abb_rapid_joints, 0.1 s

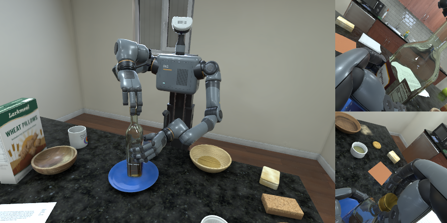R joints 78 23 -41 67 59 -77 13, 721 23 1200, 0 0 -100, 80 59 0, 41, tips 17 18 123, 26 75 124, 6 75 124, -13 40 67. L joints 25 16 -15 74 -125 17 -132, 719 19 1038, 42 -87 -24, -90 -44 0, 55, tips 17 -11 123, 27 -82 125, 6 -84 124, -16 -85 121. Torso joints 738. Camera 1251 315 1422, -89 -28 -36, -32 95 6
T_ROB_R: MoveAbsJ [78.2,22.9,-41.3,66.5,59.1,-76.8,13.1], vmax, fine, tool0;
T_ROB_R: g_MoveTo 41.4;
T_ROB_R: Set_thumb [17.0,17.5,123.1];
T_ROB_R: Set_index [26.1,75.4,124.4];
T_ROB_R: Set_middle [5.6,75.4,124.0];
T_ROB_R: Set_ring [-13.1,40.1,66.5];
T_ROB_L: MoveAbsJ [25.2,15.9,-15.1,73.7,-125.2,17.4,-131.9], vmax, fine, tool0;
T_ROB_L: g_MoveTo 55.4;
T_ROB_L: Set_thumb [16.7,-11.2,123.4];
T_ROB_L: Set_index [26.8,-82.4,124.6];
T_ROB_L: Set_middle [5.6,-83.8,124.3];
T_ROB_L: Set_ring [-16.0,-85.2,120.9];
Set_torso [737.9];

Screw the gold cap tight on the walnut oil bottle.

T_ROB_R: MoveAbsJ [80.7,21.4,-37.9,58.0,70.3,-76.7,-9.4], vmax, fine, tool0;
T_ROB_R: g_MoveTo 41.3;
T_ROB_R: Set_thumb [16.9,17.7,123.1];
T_ROB_R: Set_index [26.5,76.1,124.5];
T_ROB_R: Set_middle [5.6,74.8,123.8];
T_ROB_R: Set_ring [-13.1,40.1,66.6];
T_ROB_L: MoveAbsJ [25.3,15.9,-15.1,73.7,-125.3,17.4,-131.9], vmax, fine, tool0;
T_ROB_L: g_MoveTo 40.7;
T_ROB_L: Set_thumb [20.4,-51.0,112.5];
T_ROB_L: Set_index [27.8,-61.5,122.6];
T_ROB_L: Set_middle [4.6,-70.6,121.4];
T_ROB_L: Set_ring [-21.0,-80.2,120.9];
